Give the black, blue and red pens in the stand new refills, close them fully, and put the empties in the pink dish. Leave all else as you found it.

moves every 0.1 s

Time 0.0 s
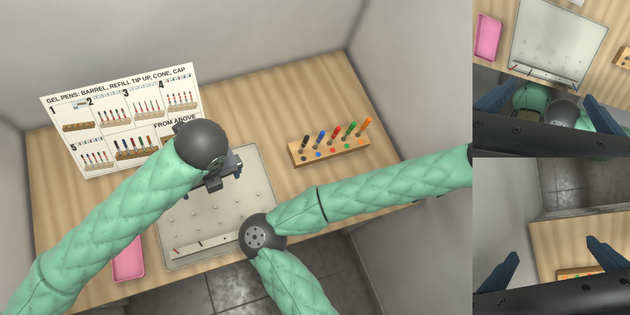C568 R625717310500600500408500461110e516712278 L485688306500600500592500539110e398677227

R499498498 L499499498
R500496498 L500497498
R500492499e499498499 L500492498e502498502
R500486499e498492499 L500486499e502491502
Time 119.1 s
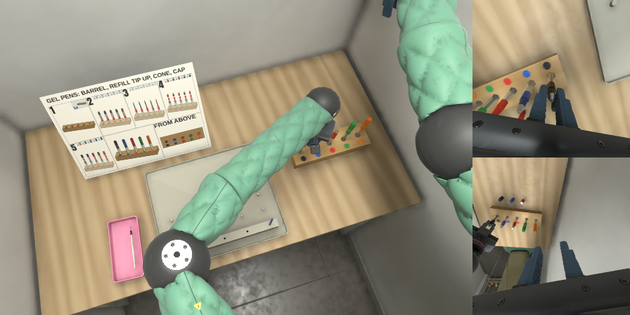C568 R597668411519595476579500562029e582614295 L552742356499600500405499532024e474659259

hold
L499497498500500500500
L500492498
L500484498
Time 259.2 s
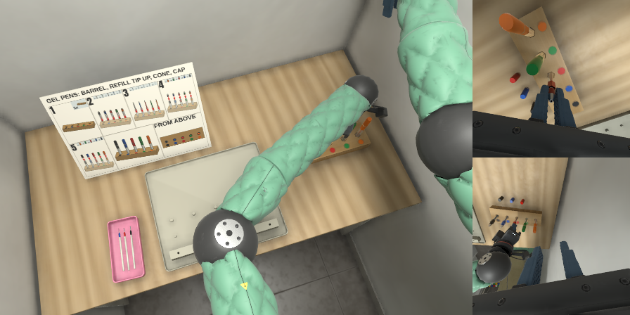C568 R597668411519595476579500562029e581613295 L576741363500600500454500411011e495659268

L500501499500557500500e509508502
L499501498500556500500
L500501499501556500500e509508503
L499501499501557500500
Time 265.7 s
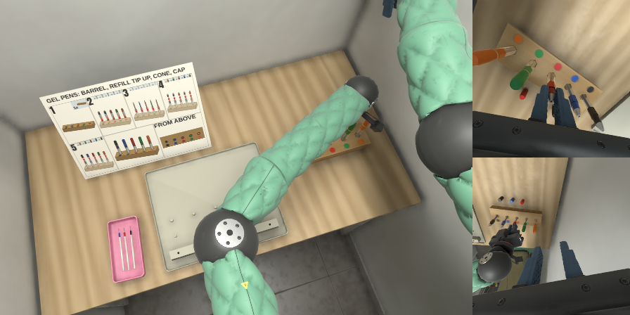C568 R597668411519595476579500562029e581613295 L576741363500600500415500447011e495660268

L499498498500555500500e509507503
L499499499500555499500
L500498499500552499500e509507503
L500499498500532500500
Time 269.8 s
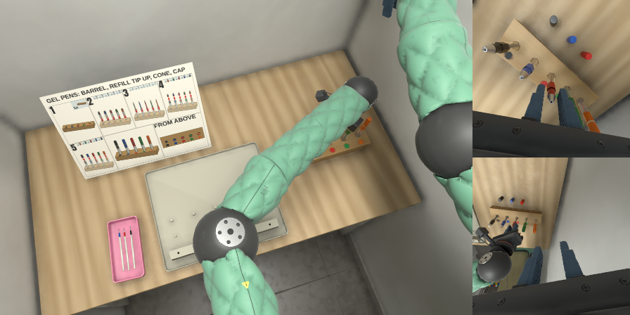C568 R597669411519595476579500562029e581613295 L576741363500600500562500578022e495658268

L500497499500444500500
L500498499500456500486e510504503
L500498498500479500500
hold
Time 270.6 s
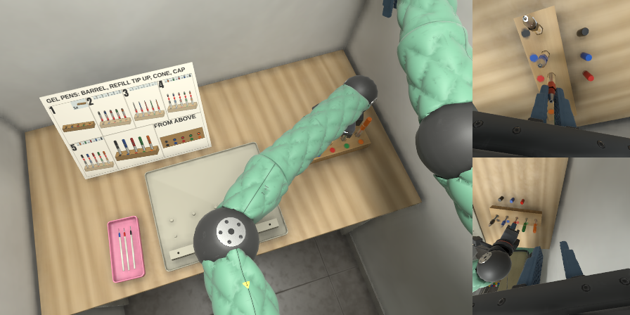C568 R597668411519595476579500562029e581613295 L576741363500600499529501596011e495658268

L500498498501556500500
L500498499500555500500e510508503
L500498499500556500500
L500498498500557500500e508509502
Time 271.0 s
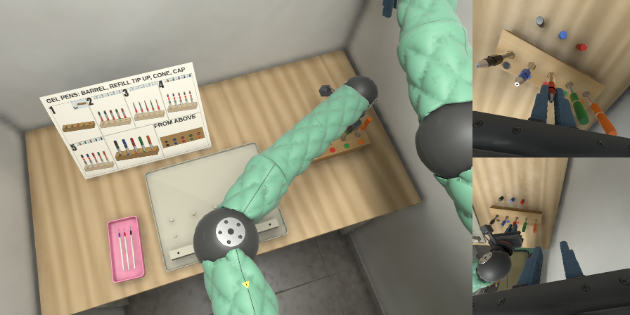C568 R597668411519595476579500562029e581613295 L576741363500600500590500544011e495658268

L499498498500557500500
L499498498500556500500e509508503
L500498498500556500500
L500498498500557500500e508509502
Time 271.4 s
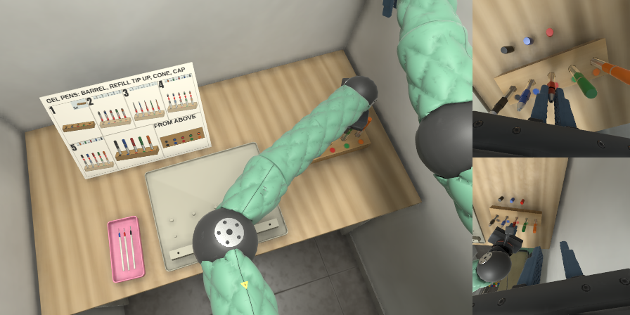C568 R597668411519595476579500562029e581613295 L576741363500600500592500461011e495659268

L499499498500555500500
L499499499500555500500e509509502
L499499499500555500500
L500499498500557501500e511506503
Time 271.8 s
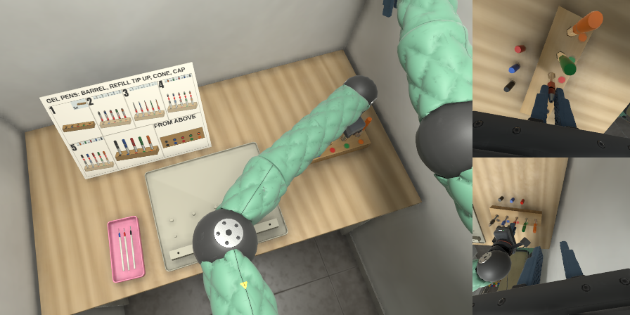C568 R597668411519595476579500562029e581612295 L576741363501600500534500406011e495660268

L500499498500555501500
L500498499500556500500e509506502
L499498498500556500500
L499498498501555500500e506506502
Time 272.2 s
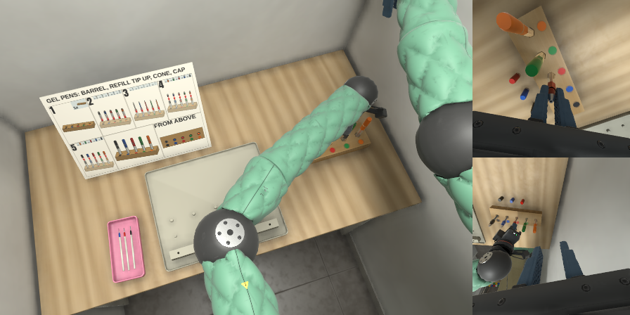C568 R597669411519595476579500562029e581613295 L576742363500600500454500411011e495660268

L499498498500556500500
L499498499500556500500e508509502
L500498499500557500500
L500498498500556500500e509507502
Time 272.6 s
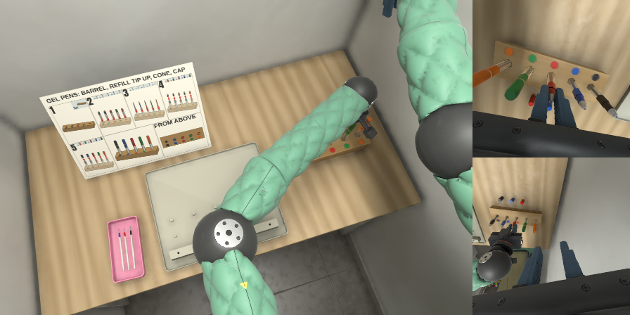C568 R597668411519595476579500562029e581613295 L576742363500600500403500476011e495660268

L500498498500555500500
L499498499500544500500
L499499498500520500500
hold
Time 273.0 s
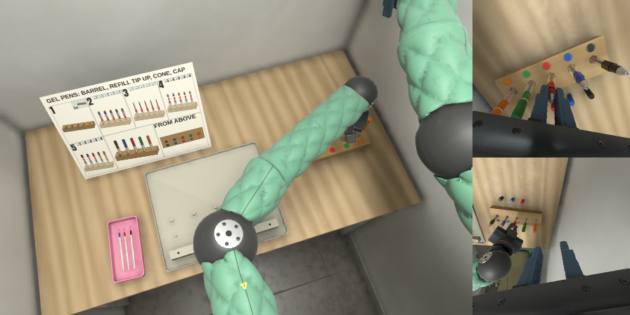C568 R597668411519595476579500562029e581613295 L576742363500600500406500534011e495661268

L500498499
L500498499500500500500
hold
hold
L499498498501500500514
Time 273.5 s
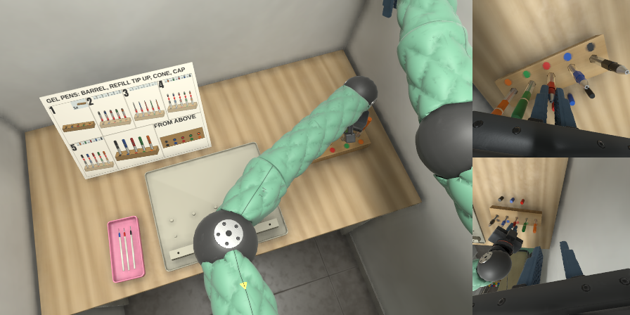C568 R597668411519595476579500562029e581613295 L576742363500600500406500534011e495661268

L499498498501500500511
L500498499500500500500
L500498499
L500498498500488500500e509504503
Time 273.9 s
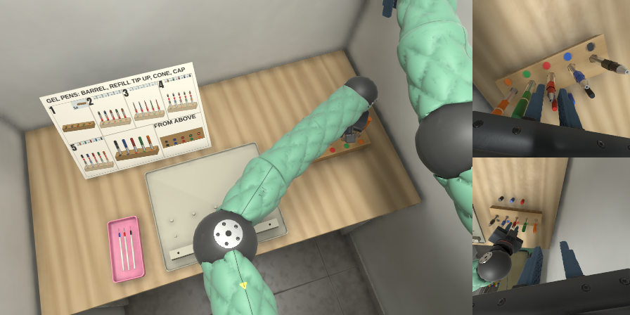C568 R597668411519595476579500562029e581613295 L576742363500600500406500534022e495661268

L499498498500466500500
L500498499500450500500e509506502
L500499498500444500500
L500498498500445500500e508506502
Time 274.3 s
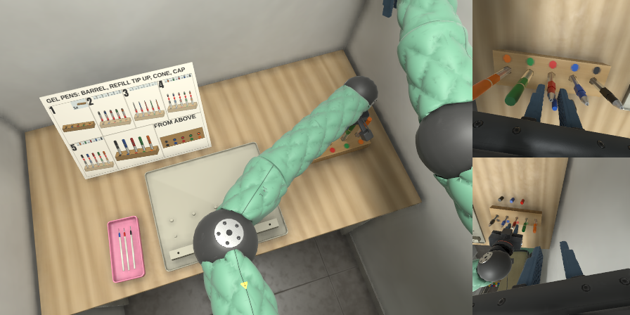C568 R597668411519595476579500562029e581613295 L576742363500600500404500471022e495660268

L499499498500444500500
L499497499500445500500e508506502
L499498499500445500500
L500498499500444500500e509506502
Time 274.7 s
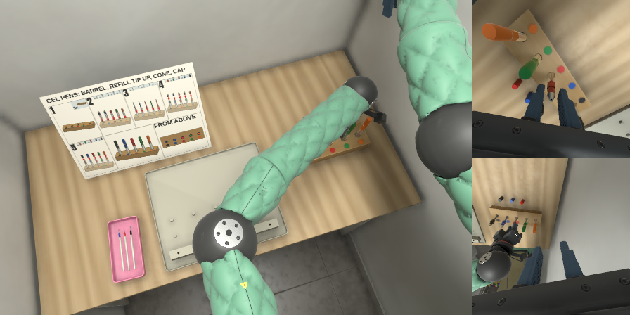C568 R597668411519595476579500562029e581613295 L576741363500600500457500410022e495660268

L500499498500444500500
L500498498500445500500e508506502
L499499498500444500500
L499498499500444500500e508506502
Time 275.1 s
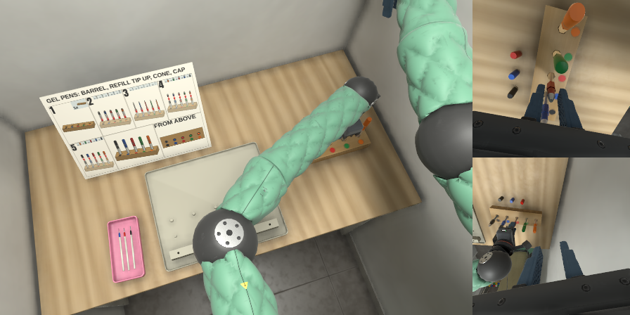C568 R597669411519595476579500562029e581613295 L576742363500600500538500407022e495660268

L499498499500444500500
L500498498500445500500e510506503
L500498498500444500500
L500498498500444500500e510506503
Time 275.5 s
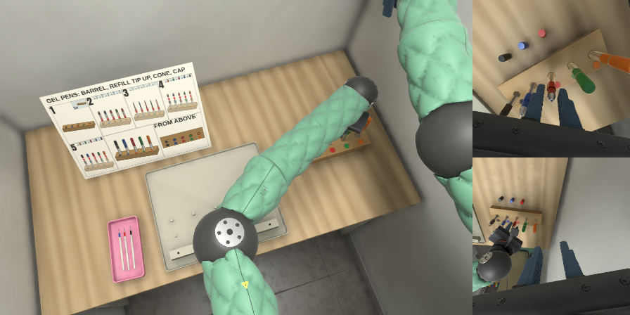C568 R597668411519595476579500562029e581612295 L576741363500600500594500465022e495659268

L500499498500444500500
L499497499500444500500e509506503
L499499499500444500500
L500498499501444500500e509506503
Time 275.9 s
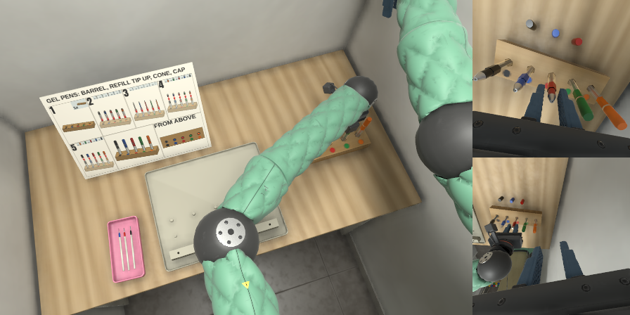C568 R597669411519595476579500562029e581613295 L576742363500600499589501546022e496659268

L500498498501444500500
L499497498500444500500e508504502
L499498498500444499500
L500497499501456500486
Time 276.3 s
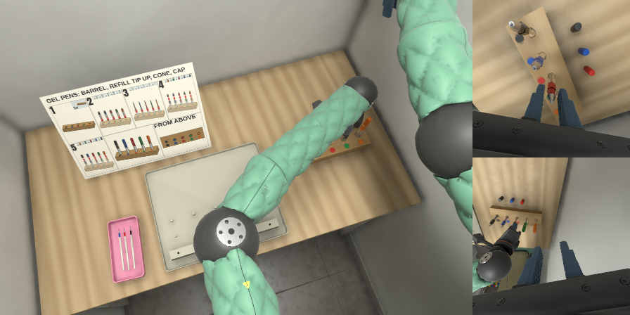C568 R597668411519595476579500562029e581613295 L576742363500600500525500597022e495658268

L500499499500478500500
L500498499
hold
hold
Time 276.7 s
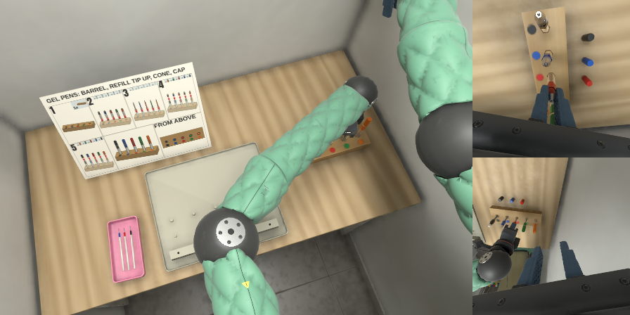C568 R597668411519595476579500562029e581613295 L576742363500600500506500600011e496658268

hold
L500498498500513500497e507505501
L500498498500535500500
L500498498500551500500e507508501
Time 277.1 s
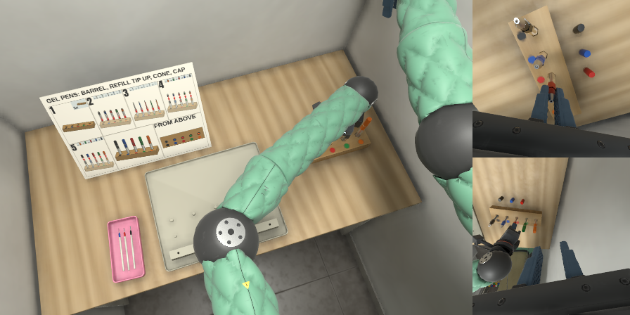C568 R597668411519595476579500562029e581614295 L576742363500600500539500592011e495658268

L499498499500555500500
L499498499500556500500e509509502
L500499498500555500500
L500499498500556500500e509508502
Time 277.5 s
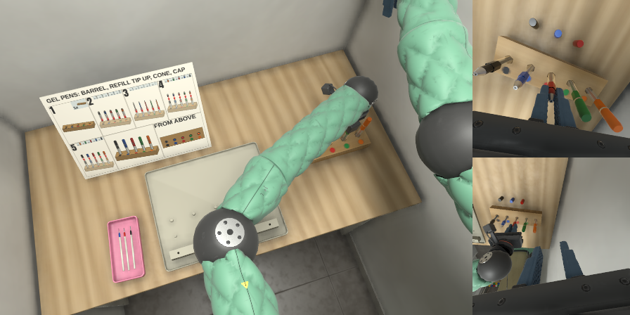C568 R597668411519595476579500562029e581612295 L576742363500600500594500534011e495659268

L499499498500556500500
L499498499500557500500e508507502
L499499498500556500500
L500498498500556500500e508508502
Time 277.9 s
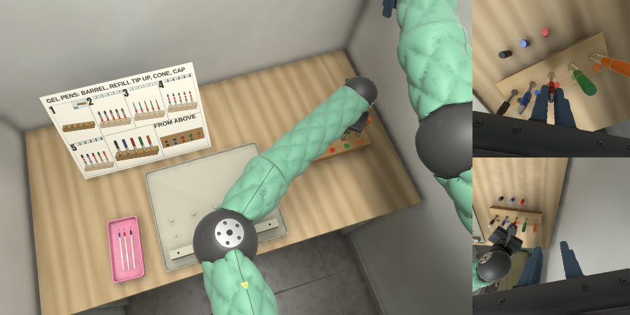C568 R597669411519595476579500562029e581613295 L576742363500600500588500453011e495659268

L500498499500556500500
L500498499500556500500e508507501
L499498498500557500500
L500498498501557500500e509507503
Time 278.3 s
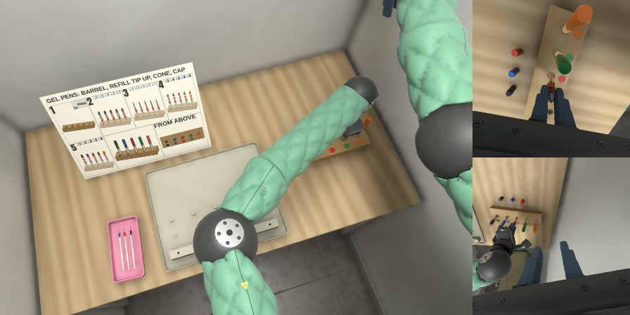C568 R597668411519595476579500562029e581613295 L576742363500600500524500403011e495660268

L500499498500555500500
L499499498500556500500e508508502
L499499498500555500500
L499498499500557500500e507507501
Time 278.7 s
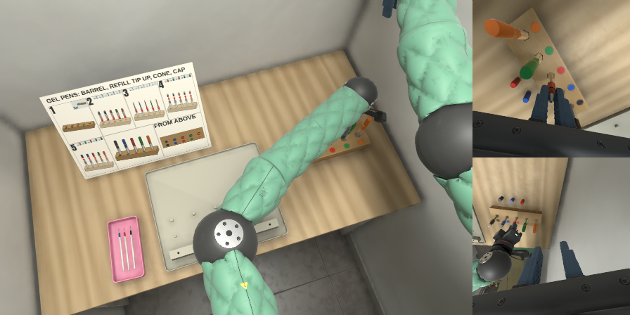C568 R597669411519595476579500562029e581613295 L576742363500600500444500417011e495660268

L500498499500555500500
L500498499500555500500e508507501
L499498498500556500500
L499498498500557500500e507507501
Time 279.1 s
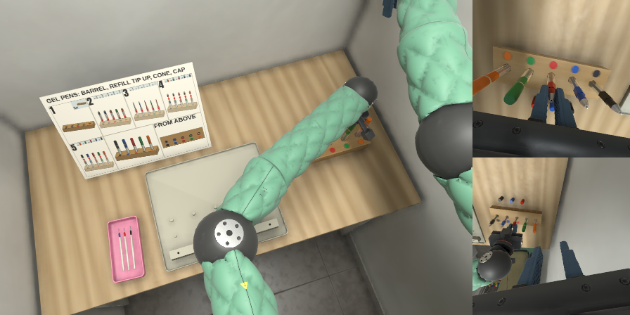C568 R597668411519595476579500562029e581613295 L576742363500600500401500485011e495660268

L500498498500556500500
L500498499500544500500e508507501
L500498499500521500500
hold
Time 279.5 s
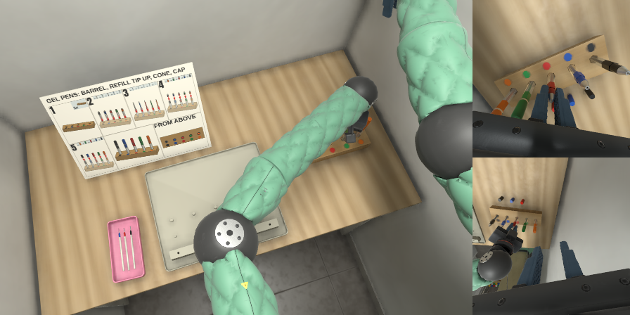C568 R597668411519595476579500562029e581613295 L576742363500600499406500534011e495660268

hold
L499498498501501500515
L499498498501501500513
L499498499500500500500
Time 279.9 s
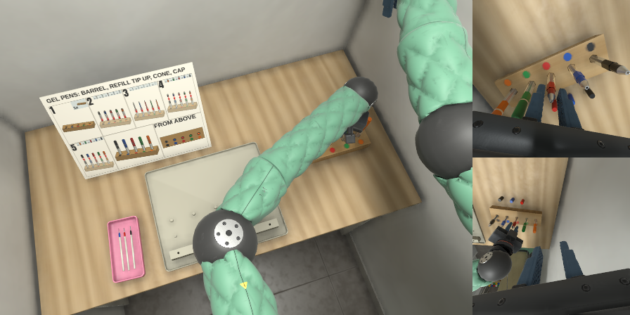C568 R597668411519595476579500562029e581613295 L576742363500600500406500535024e495660268

hold
L500497498
L500490498
L500481499
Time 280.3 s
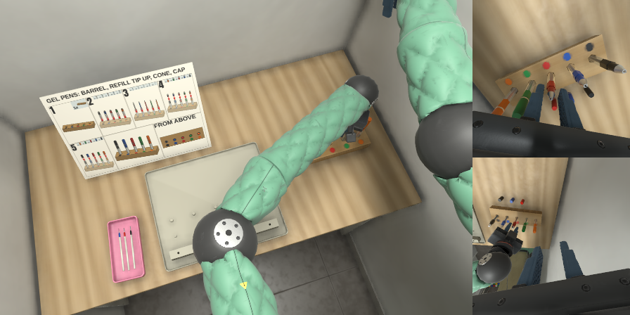C568 R597668411519595476579500562029e581613295 L576740363500600500406500535024e495660268

L499473499
L497469501500499500504e506489502
L491473507500497500500
L485480514500494500500
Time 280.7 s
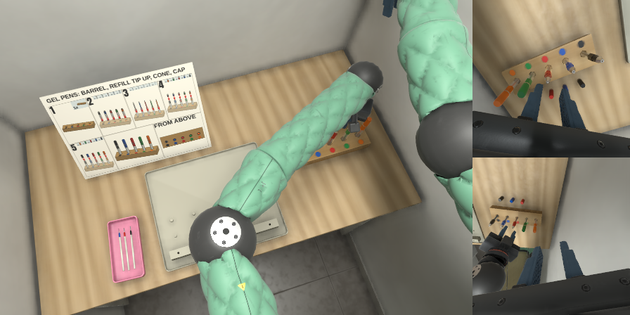C568 R597668411519595476579500562029e581612295 L573729366500600500405500532028e494653268

L478493519500490500500
L473504522500488500500
L469522521500488500500
L468536517501488500500e514528504
